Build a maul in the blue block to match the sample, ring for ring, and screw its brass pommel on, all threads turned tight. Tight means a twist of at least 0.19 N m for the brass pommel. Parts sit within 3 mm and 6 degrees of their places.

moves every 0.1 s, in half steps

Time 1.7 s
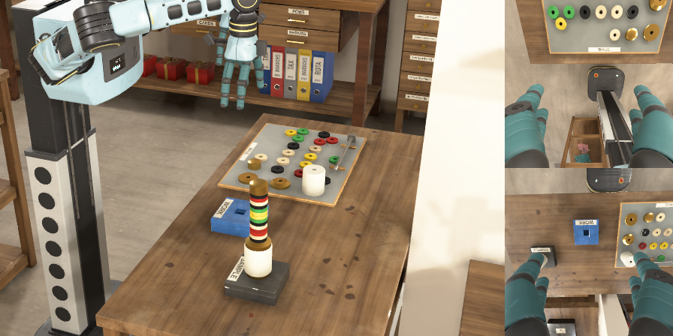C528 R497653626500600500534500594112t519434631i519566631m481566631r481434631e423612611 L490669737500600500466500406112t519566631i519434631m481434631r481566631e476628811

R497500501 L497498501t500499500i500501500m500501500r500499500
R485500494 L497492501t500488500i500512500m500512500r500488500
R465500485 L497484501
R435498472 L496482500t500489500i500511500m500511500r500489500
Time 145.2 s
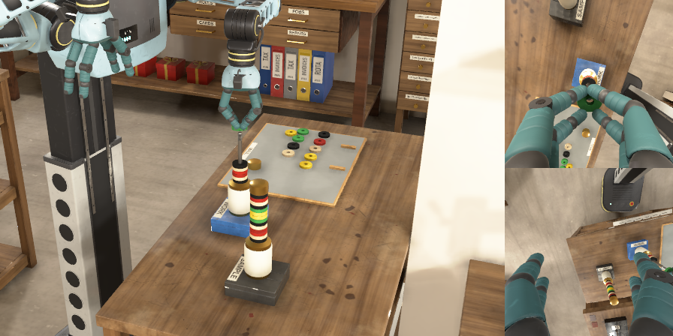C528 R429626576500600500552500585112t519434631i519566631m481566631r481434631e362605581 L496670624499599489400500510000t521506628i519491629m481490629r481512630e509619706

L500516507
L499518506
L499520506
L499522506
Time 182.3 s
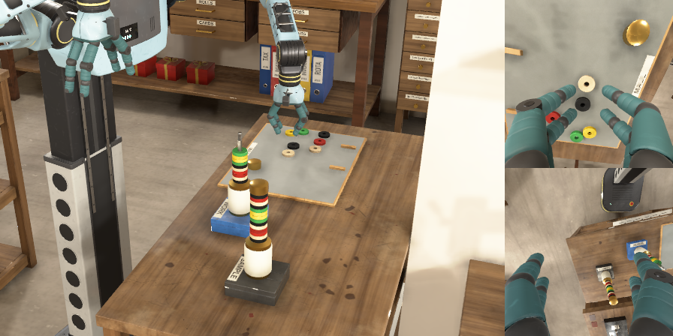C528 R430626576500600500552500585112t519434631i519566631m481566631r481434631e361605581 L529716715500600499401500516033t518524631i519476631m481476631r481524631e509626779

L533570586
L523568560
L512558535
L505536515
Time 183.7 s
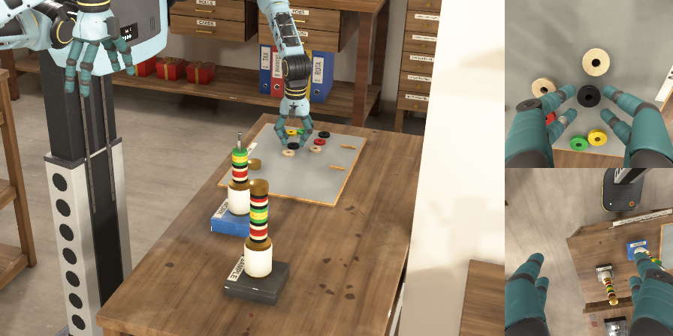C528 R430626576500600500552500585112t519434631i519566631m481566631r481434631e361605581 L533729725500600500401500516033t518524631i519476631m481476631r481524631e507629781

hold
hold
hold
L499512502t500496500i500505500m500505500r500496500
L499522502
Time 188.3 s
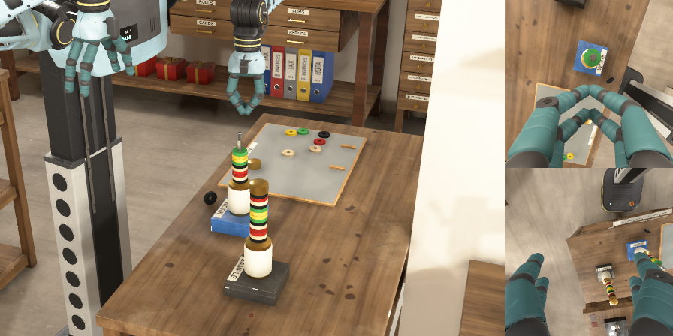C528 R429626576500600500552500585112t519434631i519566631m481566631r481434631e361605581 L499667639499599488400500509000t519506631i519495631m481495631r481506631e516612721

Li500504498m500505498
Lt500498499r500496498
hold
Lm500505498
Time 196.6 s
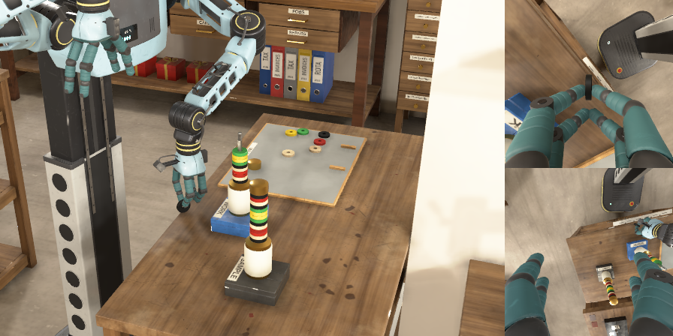C528 R429626576500600500552500585112t519434631i519566631m481566631r481434631e362605581 L465730640500600500448500585003t519509631i519490631m481495631r481506631e499642700

hold
hold
hold
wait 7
L502480504
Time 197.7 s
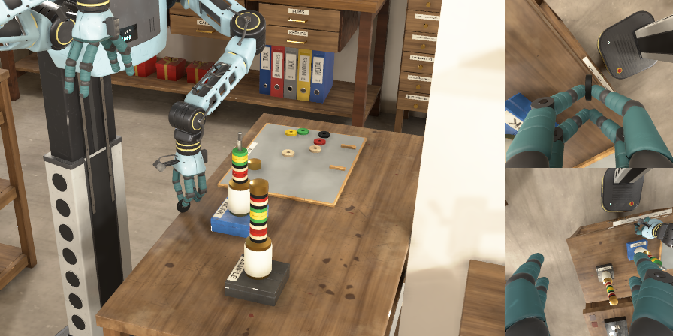C528 R429626576500600500552500585112t519434631i519566631m481566631r481434631e362605581 L465730640500600500448500585002t519508630i519490631m481496631r481506630e499642700

L506460506500498500500
L518442513501492503500
L529440526503484506500e533464526
L548456541506474510500
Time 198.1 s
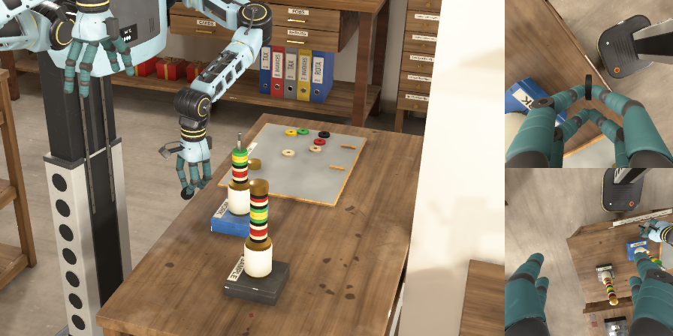C528 R429626576500600500552500585112t519434631i519566631m481566631r481434631e362605581 L469720642498600501443498582002t519508630i519490631m481496631r481506630e504638703

L560478555509466512500
L569494565512462516500
L570500568512460516500
L569502569512460516500
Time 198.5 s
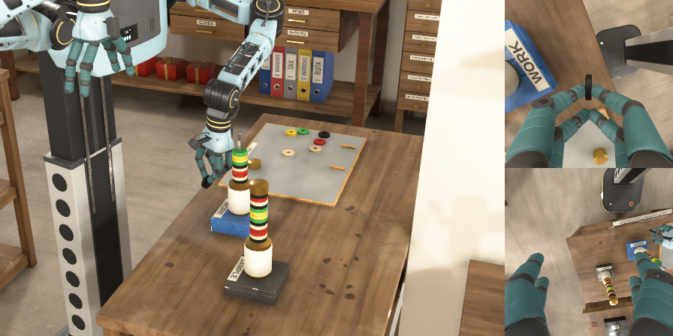C528 R430626576500600500552500585112t519434631i519566631m481566631r481434631e361605581 L479719652489599505428489569002t519508630i519490631m481496631r481506630e511636715

L569502569512460516500e527498573
L569502569512460516500e523496573
L570502568512460516500e518496573
L570502568512460516500e513500570
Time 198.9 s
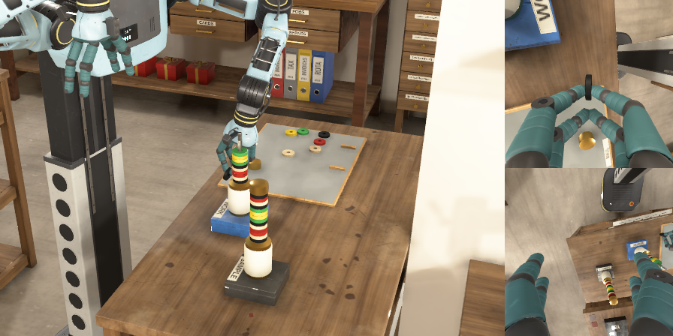C528 R429626576500600500552500585112t519434631i519566631m481566631r481434631e361605581 L493719665477597508414476545002t519508630i519490631m481496631r481506630e516636728

L570502568512460516500e509500568
L569504569510460515500e506502561
L564506565510462515500
L551520552507470511500
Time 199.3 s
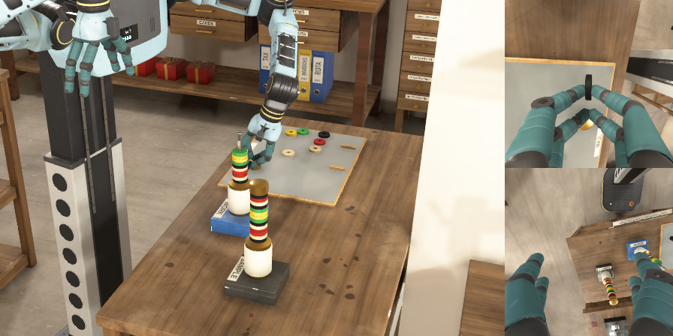C528 R430626576500600500552500585112t519434631i519566631m481566631r481434631e361605581 L505720676466594506409465522002t519508630i519490631m481496631r481506630e518636740

L535534536505480507500
L517538519
L507530508502496501500
L498520503
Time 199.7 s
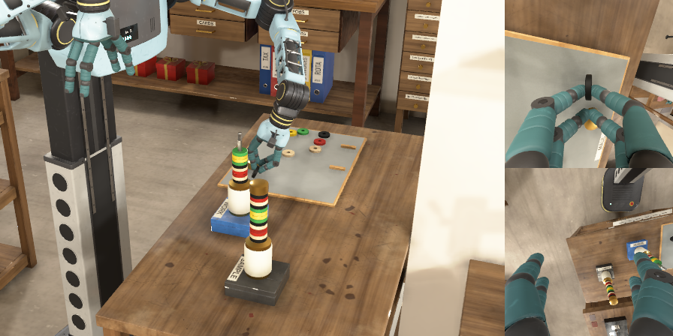C528 R430626576500600500552500585112t519434631i519566631m481566631r481434631e361605581 L508726679463593506409462515002t519508630i519490631m481496631r481506630e517639742

L499512502
hold
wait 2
Lt500489495i500519490m500517490r500484491
Lt500496498i500507497m500506497r500494497
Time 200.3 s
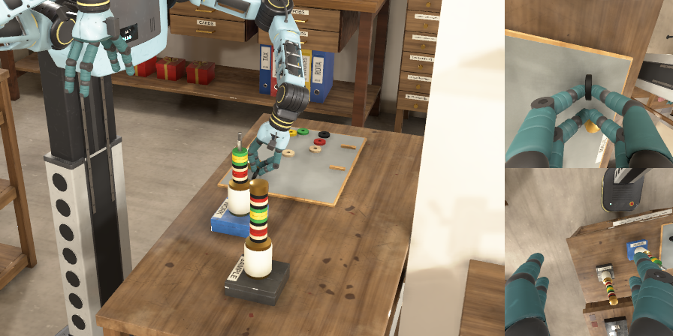C528 R430626576500600500552500585112t519434631i519566631m481566631r481434631e361605581 L508727679463593506409462515004t519509630i519490631m481495631r481507630e517640742

Lt500501500i500499500m500499500r500501500
L498500503t500503500i500497500m500497500r500503500
Lt500505500i500495500m500495500r500505500
Lt500516500i500485499m500483500r500515500
Lt500513500i500488499
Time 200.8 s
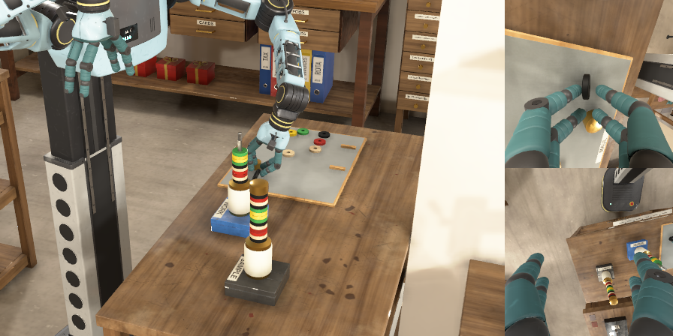C528 R430626576500600500552500585112t519434631i519566631m481566631r481434631e361605581 L508727679463593506409462515023t519520631i519480631m481485631r481516631e517640742

Lt500508500i500492500r500511500
Lm500494500
hold
hold
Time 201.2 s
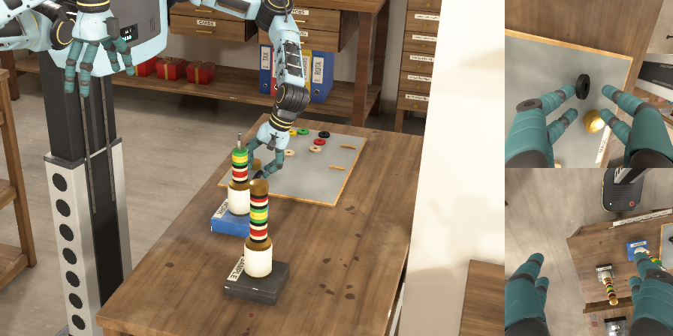C528 R430626576500600500552500585112t519434631i519566631m481566631r481434631e361605581 L508727679463593506409462515033t519524631i519475631m481477631r481523631e517640742

L499498502499500497500
L502500501500500493500
L503500502500500488500
L503500502497500485500
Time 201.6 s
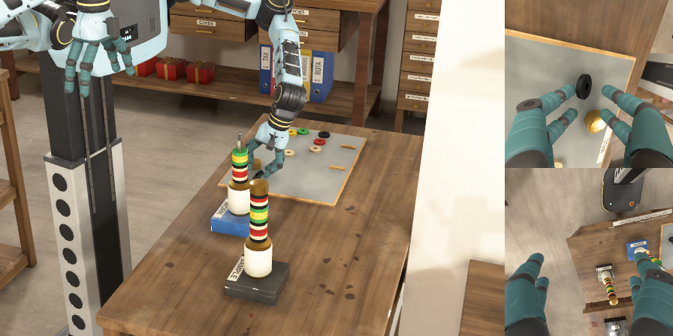C528 R430626576500600500552500585112t519434631i519566631m481566631r481434631e361605581 L508728679466594506407466515033t519524631i519475631m481476631r481524631e517639742

L506500501496500479500
L506500501494500474500
L509502501495500472500
L507502500496500470500
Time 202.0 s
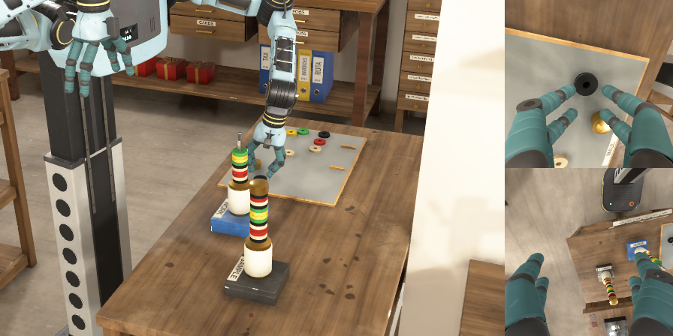C528 R429626576500600500552500585112t519434631i519566631m481566631r481434631e361605581 L510728679482598503403482516033t519524631i519475631m481476631r481524631e518637744

L509502501496500470500e504484498
L505500499495500472500e504484493
L500502493497500477500
L491502483497500485500
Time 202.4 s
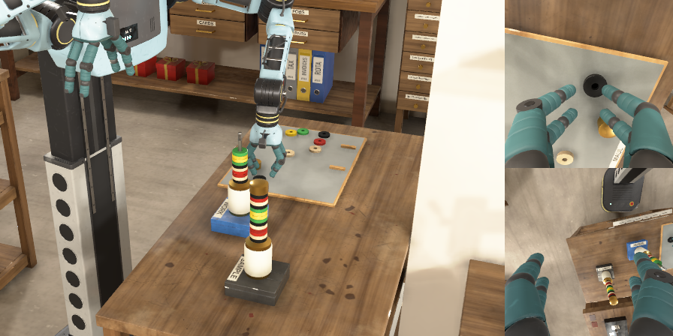C528 R430626576500600500552500585112t519434631i519566631m481566631r481434631e361605581 L512728678497600501401497516033t519524631i519475631m481476631r481524631e518635743

L488502481
L487502483
L491502488
L494500494
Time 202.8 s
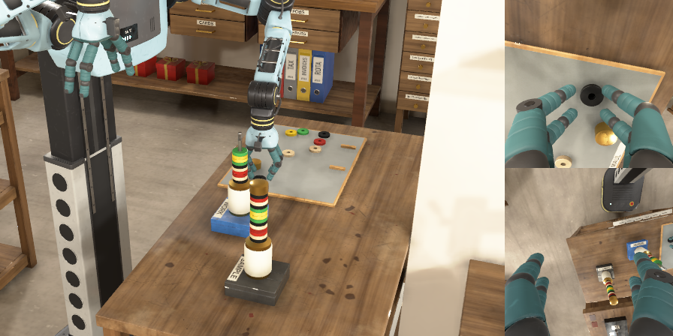C528 R429626576500600500552500585112t519434631i519566631m481566631r481434631e361605581 L510729674500600500401500516033t519524631i519475631m481476631r481524631e518636740

hold
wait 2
L498504503
L495510504
L495514504
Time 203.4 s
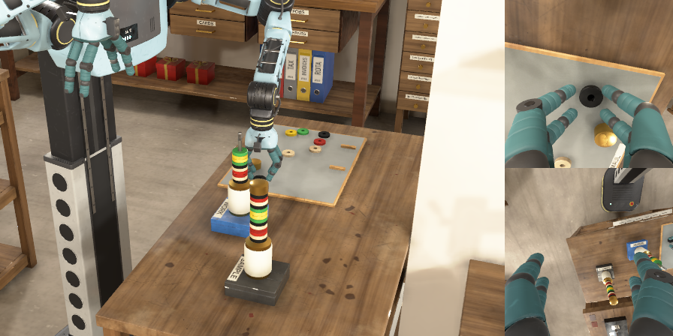C528 R429626576500600500552500585112t519434631i519566631m481566631r481434631e361605581 L509730674500600500401500516033t519524631i519475631m481476631r481524631e518636739

L495514504
L495512504
L495508504
L496506502
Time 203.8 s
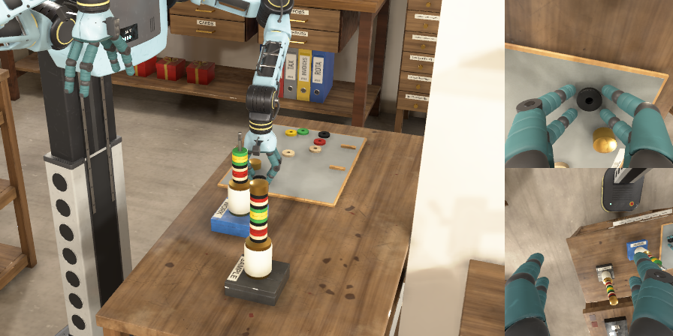C528 R430626576500600500552500585112t519434631i519566631m481566631r481434631e361605581 L509732674500600500401500516033t519524631i519475631m481476631r481524631e517637739

hold
hold
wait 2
Lt500496500i500505500m500505500r500496500
hold
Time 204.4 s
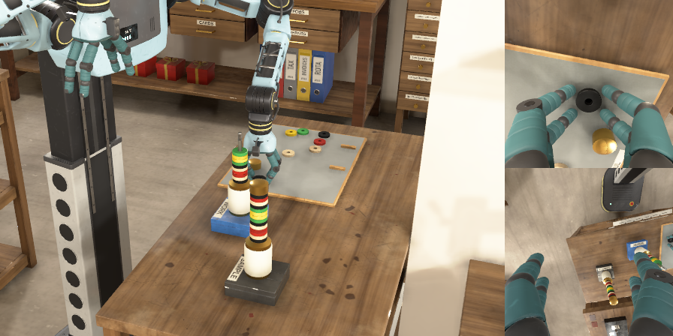C528 R429626576500600500552500585112t519434631i519566631m481566631r481434631e361605581 L508732674500600500401500516032t519524631i519476631m481476631r481524631e517638739

Lt500496500i500505500m500505500r500496500
Lt500496500i500505500m500505500r500496500
Lt500496500i500505500m500505500r500496500
Lt500496500i500505500m500505500r500496500
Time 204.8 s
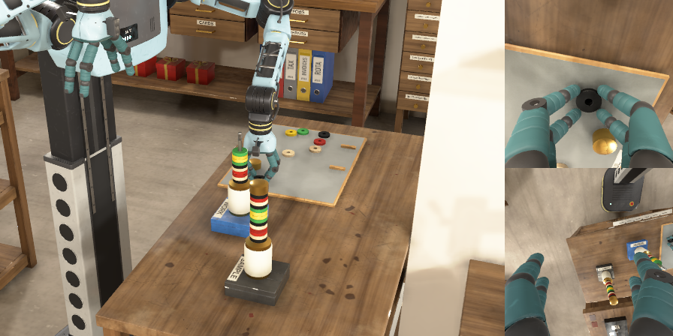C528 R429626576500600500552500585112t519434631i519566631m481566631r481434631e361605581 L508732674500600500401500516020t519518631i519482631m481482631r481518631e517638739

Lt500496500i500505500m500505500r500496500
Lt500496500i500505500m500505500r500496500
Lt499500500i500502499m500502499r500499500
Lt500495498i500511496m500511496r500491497
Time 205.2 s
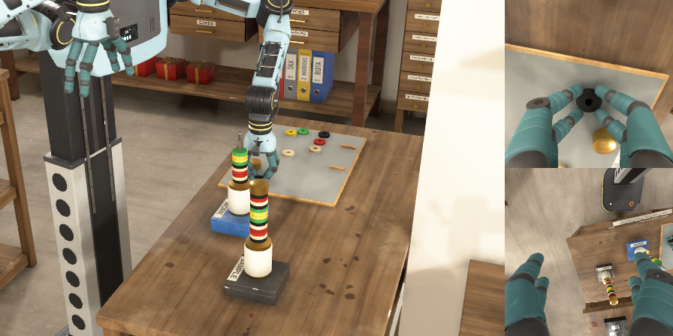C528 R429626576500600500552500585112t519434631i519566631m481566631r481434631e361605581 L508732674500600500401500516015t518516631i519485631m481485631r481516631e517638739

Lt500489495i500519491m500519491r500482492
Lt500485493i500523488m500524488r500477488
Lt500488495i500519490m500520490r500480490
Lt499489496i500518491m500518491r500482491
Lt499489495i500519490m500519490r500480490
hold
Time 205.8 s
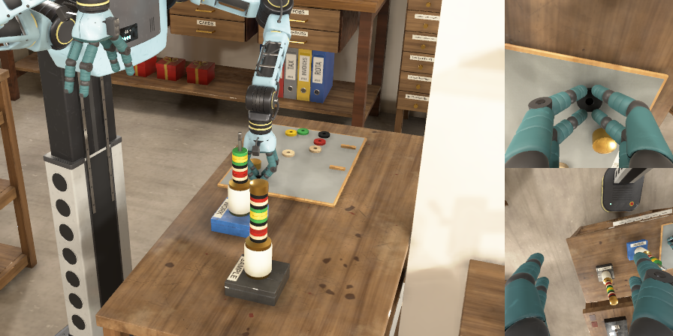C528 R429626576500600500552500585112t519434631i519566631m481566631r481434631e361605581 L508732674500600500401500516005t519511629i519490629m481491629r481512629e517638739

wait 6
L498500503
L499484502
L498462496
L494432483497500501500
L490410469496498500500e508460493
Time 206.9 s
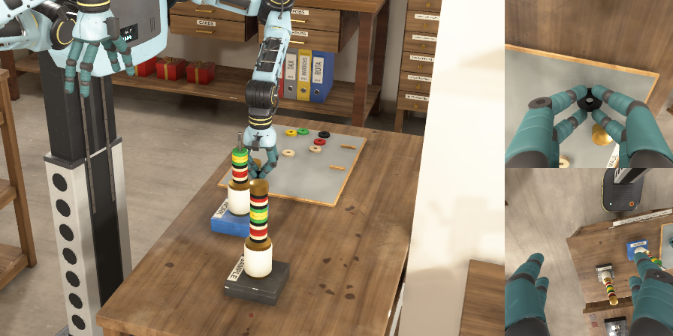C528 R430626576500600500552500585112t519434631i519566631m481566631r481434631e361605581 L508726673500600499401500516005t519511629i519490629m481491629r481512629e518635740

L486398455496498500500e508452482
L484394447495496501500
L483394442
L483392442495496501500
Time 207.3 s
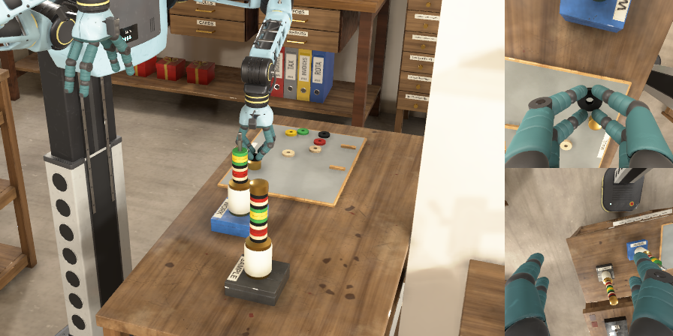C528 R429626576500600500552500585112t519434631i519566631m481566631r481434631e361605581 L505708664500600496401500514004t520511629i519490629m481491629r481511629e519627736

L483392442495496501500
L483392442493496500500
Re499498502 L482394443493496500500e495456460
L482394443495498501500e492454461
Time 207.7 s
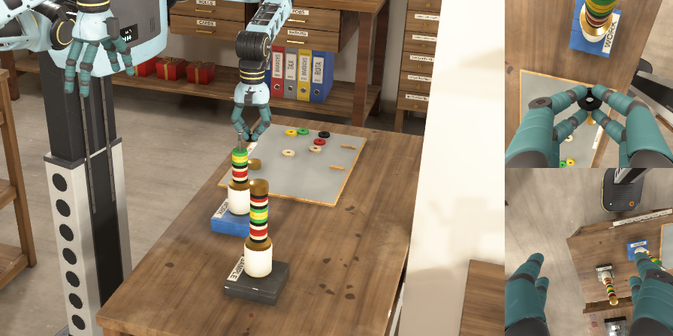C528 R430626576500600500552500585112t519434631i519566631m481566631r481434631e361605581 L503691655500600493401501512004t520511629i519490629m481491629r481511629e519620731

L483396442495498501500e488456452
L482400439495498501500e486460453
L482414434495496501500
L482432432495498501500
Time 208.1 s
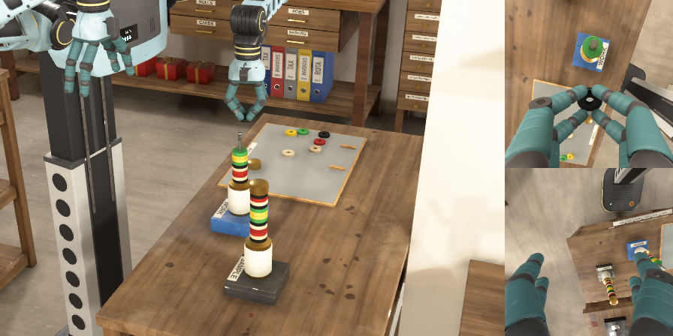C528 R429626576500600500552500585112t519434631i519566631m481566631r481434631e361605581 L499671642499599490400500510004t520511629i519490629m481491629r481511629e516613722

L486456441
L487478454
L493492473
L497496485
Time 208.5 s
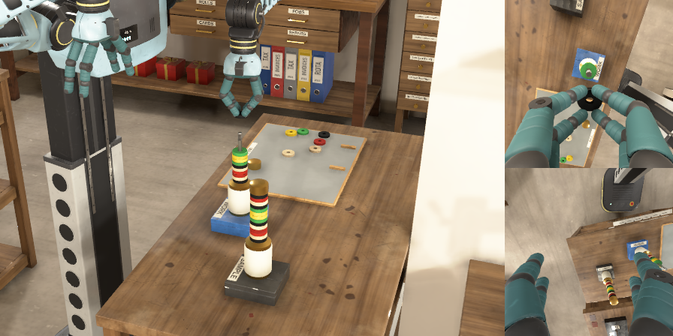C528 R429626576500600500552500585112t519434631i519566631m481566631r481434631e362605581 L497666633499599489400500510004t520511629i519490629m481491629r481511629e513611714

L499498495
hold
L498500503498500499500
hold
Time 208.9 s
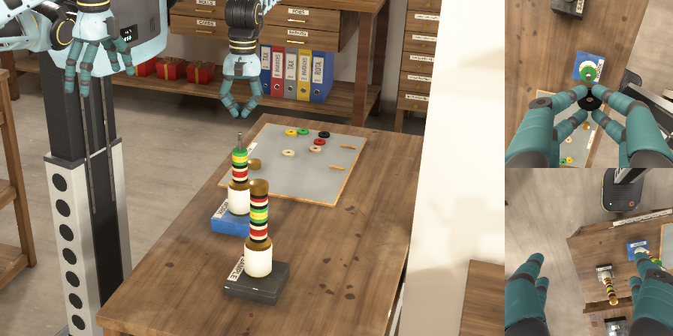C528 R430626576500600500552500586112t519434631i519566631m481566631r481434631e361605581 L497666631499599488400500510004t520511629i519491629m481491629r481511629e512611713

hold
L499508478
L499518458
L497524461
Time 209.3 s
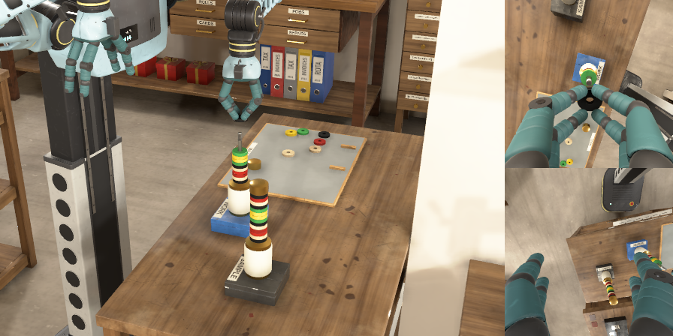C528 R430626576500600500552500585112t519434631i519566631m481566631r481434631e361605581 L497667628499599488400500510004t520511629i519490629m481491629r481511629e511612709

L498524480
L499520497
L500518504
L500516507
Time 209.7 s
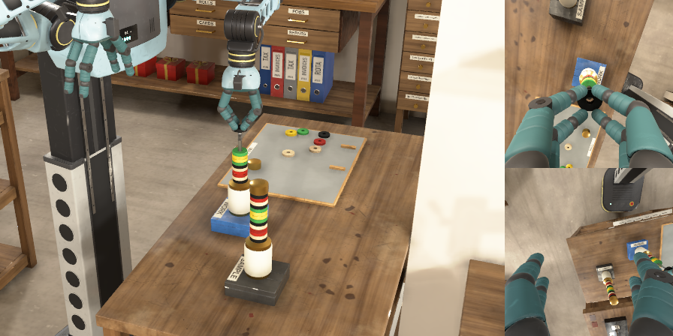C528 R429626576500600500552500585112t519434631i519566631m481566631r481434631e362605581 L497671625499599488400500510004t520511629i519490629m481491629r481512630e509614707

L500518504
L499520506
L499522506
L499522506
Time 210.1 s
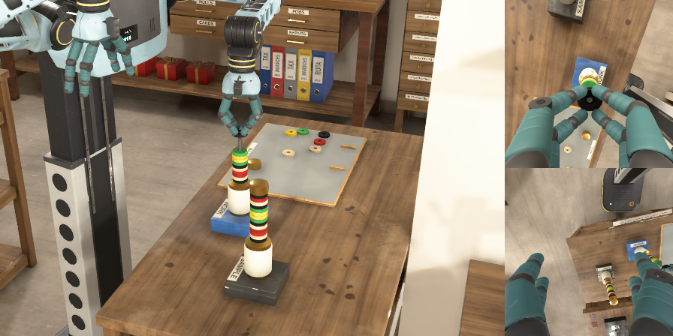C528 R429626576500600500552500585112t519434631i519566631m481566631r481434631e361605581 L497674625499599488400500510005t520511629i519490629m481491629r481512630e510616707

L499522506
L500524504503498499500
L499524502507498500500e489506480
L499532502512500500500e483508469
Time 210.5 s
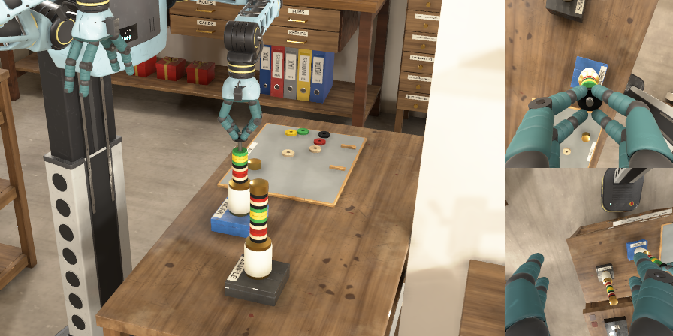C528 R429626576500600500552500585112t519434631i519566631m481566631r481434631e361605581 L497677625499599488400500509005t520511629i519490629m481491629r481511630e509617707

L500540500514500499500
L501524498510500499500
L499512502505500499500
hold
